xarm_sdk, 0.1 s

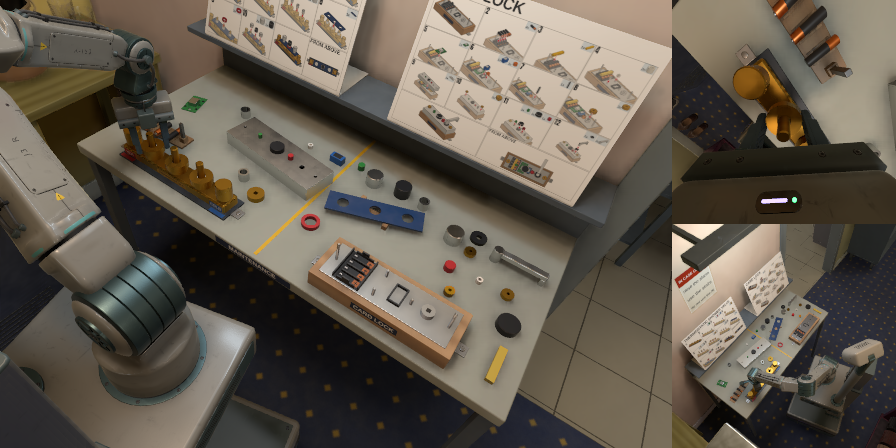R 472 280 58, 1 1 -100, 72 -69 0, 49. Base. Camera -171 -319 745, 65 15 -75, 34 -94 11
arm.set_servo_cartesian([471.5, 280.5, 58.4, -180.0, -0.5, 46.2])
arm.set_gripper_position(376)
base.move(0.0, 0.0, 0.0)

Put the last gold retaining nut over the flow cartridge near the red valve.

arm.set_servo_cartesian([471.3, 279.8, 57.2, -180.0, -0.5, 16.2])
arm.set_gripper_position(300)
